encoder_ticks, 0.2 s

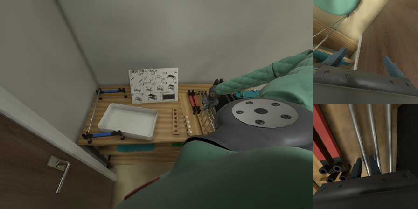R joints 62 96 -115 101 80 -38 -135, 350 -773 836, 0 0 -100, -58 -81 0, 24. L joints -56 34 -15 121 -18 -34 38, 154 298 697, 49 -6 -87, 21 98 5, 110. Torso joints 898. Base. Head -38 50. Camera 111 -52 1654, 51 -40 -77, -62 -79 0
2757,3137,740,3196,2957,1617,516,24,1406,2436,1875,3429,1846,1660,2476,110,898,0,0,2048,1613,2615

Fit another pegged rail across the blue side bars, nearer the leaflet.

2757,3137,740,3196,2958,1617,515,0,1406,2436,1875,3429,1846,1659,2476,110,898,0,0,2048,1615,2614
